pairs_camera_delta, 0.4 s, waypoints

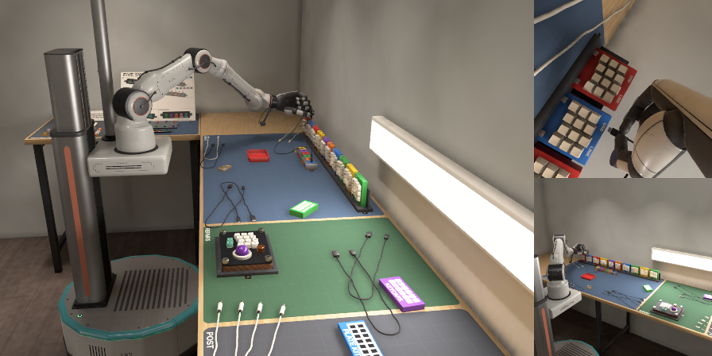R 225 -314 2341, 85 34 -41, 50 -27 82, 0, tips 26 52 155, 26 77 157, 9 64 88, -14 61 79, -31 59 71. Base. Camera 659, 1 -94 -35

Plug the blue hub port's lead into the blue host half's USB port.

position x=+0 y=+2 z=+0 rotation rx=+1.3 ry=-3.4 rz=-2.9 grip=+1 thumb thumb_x=+3 thumb_y=+28 thumb_z=-19 index index_x=+4 index_y=-20 index_z=-11 middle middle_x=+0 middle_y=+0 middle_z=+0 ring ring_x=+0 ring_y=+0 ring_z=+1 little little_x=+1 little_y=+0 little_z=+0 | base forward=+0 left=+0 turn_left=+0.0
